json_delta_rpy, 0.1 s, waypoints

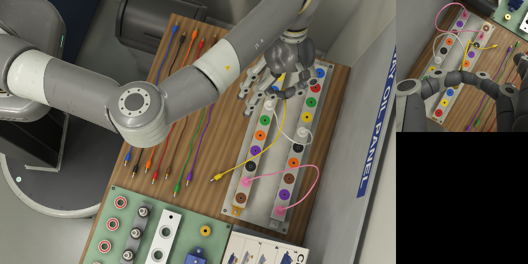R 713 11 253, 7 -50 -86, -97 -25 6, 0, tips 0 -12 158, 30 94 176, 0 6 162, -30 95 176. Base. Camera 543 -364 1408, -2 23 -97, 99 10 0

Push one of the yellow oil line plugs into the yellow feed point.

{"arm": {"position": {"x": 31.9, "y": -16.9, "z": 0.0}, "rotation": {"roll": -9.2, "pitch": -2.3, "yaw": 8.6}, "thumb": {"thumb_x": 0.0, "thumb_y": 9.9, "thumb_z": -6.0}, "index": {"index_x": 0.0, "index_y": -0.3, "index_z": -0.2}, "middle": {"middle_x": 0.0, "middle_y": -17.0, "middle_z": -12.0}, "ring": {"ring_x": 0.0, "ring_y": -0.4, "ring_z": 0.3}}}
